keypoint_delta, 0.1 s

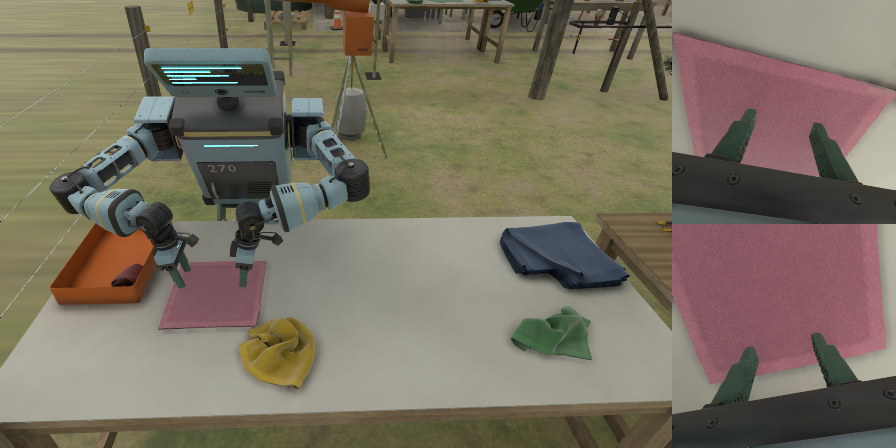R -439 858 925, 18 98 0, 5 -1 -100, 60. L -262 861 933, -18 98 -2, 5 -1 -100, 60. Base. Camera 931, 1 58 81, 100 -1 0

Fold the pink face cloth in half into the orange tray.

R498525501 L499524501500500500500500500 B500500500
